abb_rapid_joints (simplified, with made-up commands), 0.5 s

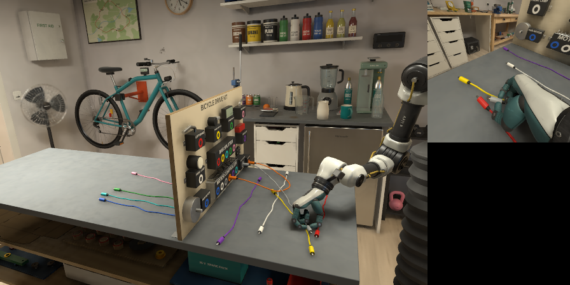R joints -12 15 112 8 -53 52, 428 -282 -2, 28 40 -87, 82 -57 1, 1, tips 18 35 105, 19 58 106, 7 43 71, -10 40 63, -21 39 57. Torso joints 412. Base. Camera 1125 264 560, -52 -80 -29, -83 56 -5
MoveAbsJ [-12.2,15.5,112.0,8.1,-52.9,52.1], v10, fine, tool0;
g_MoveTo 1.0;
Set_thumb [17.9,34.8,105.2];
Set_index [18.5,58.3,106.3];
Set_middle [6.6,43.3,71.0];
Set_ring [-9.6,40.0,63.0];
Set_little [-21.1,39.4,56.8];
Set_torso [412.0];
Set_base [0.0,0.0,0.0];

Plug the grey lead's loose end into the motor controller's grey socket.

MoveAbsJ [-12.2,16.0,113.6,8.3,-54.9,52.7], v20, fine, tool0;
g_MoveTo 0.0;
Set_thumb [18.3,43.7,101.1];
Set_index [20.2,48.6,102.4];
Set_middle [6.5,43.4,65.3];
Set_ring [-9.5,40.0,58.6];
Set_little [-20.8,39.8,53.7];
